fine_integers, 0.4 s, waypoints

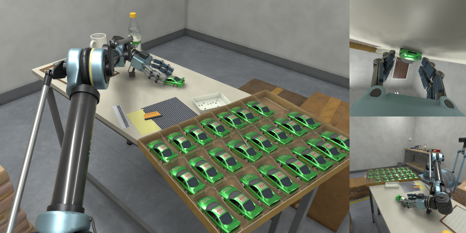R 1032 460 36, 32 -87 -37, 94 34 0, 75. Camera 189 -369 643, 60 55 -58, 68 -73 1
103194,45987,3568,11682,16748,-7897,7510

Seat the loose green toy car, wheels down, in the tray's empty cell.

103368,45490,4863,12331,17633,-7328,7512
